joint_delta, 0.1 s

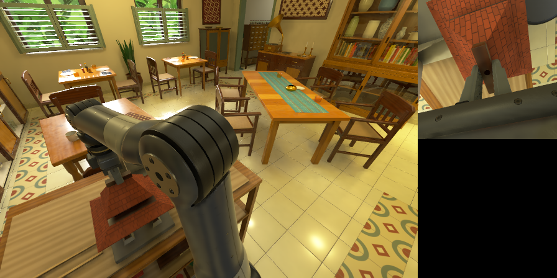R joints -17 20 75 0 86 107, 469 125 308, 0 0 -100, -100 0 0, 18. Torso joints 498. Base. Camera 11 102 719, 65 -48 -59, -59 -80 0

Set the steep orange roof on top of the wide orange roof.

R499500505500495501483
